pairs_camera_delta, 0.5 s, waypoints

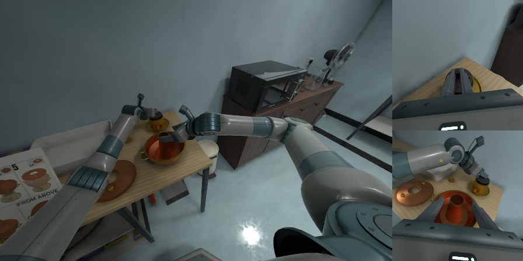R -134 15 647, -69 14 71, 53 -55 64, 88. L -282 -131 899, 11 -18 98, 99 9 -10, 15. Base. Camera 616, 0 -76 -66

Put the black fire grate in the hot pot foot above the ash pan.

R: position x=+0 y=+0 z=+0 rotation rx=+0.0 ry=+0.0 rz=-0.1 | L: position x=+0 y=+15 z=+15 rotation rx=+0.5 ry=+0.3 rz=-0.3 grip=-15 | base forward=+0 left=+0 turn_left=+0.0
